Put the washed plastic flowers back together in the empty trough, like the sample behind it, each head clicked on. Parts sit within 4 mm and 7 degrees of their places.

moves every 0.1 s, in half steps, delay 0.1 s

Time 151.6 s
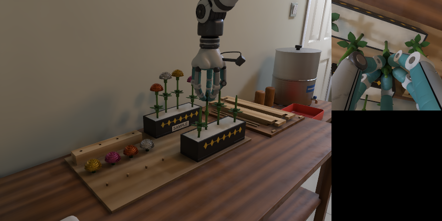C520 R530559450500600500400500495018t500484647i517494647m510514648r490514648l483494647e575444375

R501530498
R503520497
R503508497
R501500498
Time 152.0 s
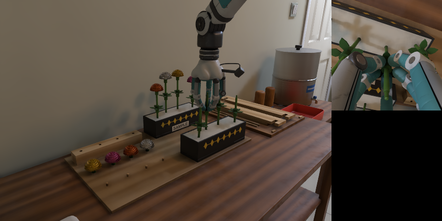C520 R530567450500600500400500495018t500484647i517494647m510514648r490514648l483494647e573446378

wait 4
R501498498t500514492i481507488m488484488r512484488l519507488
Rt500507495i489504493m493491493r507491493l511504493
Rt500497498i501500497m500501497r500501497l499500497
Rt500492499i506499499m504506499r496506499l494499499
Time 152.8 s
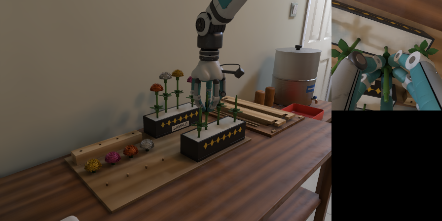C520 R530567450500600500400500495018t500483647i517494647m511514647r490514647l483494647e573446378

Rt500492501i507499500m504507500r496507500l493499500
Rm504506501r496506501
Ri503499501m501502501r498502501l497499501
Rt500500499l500499500
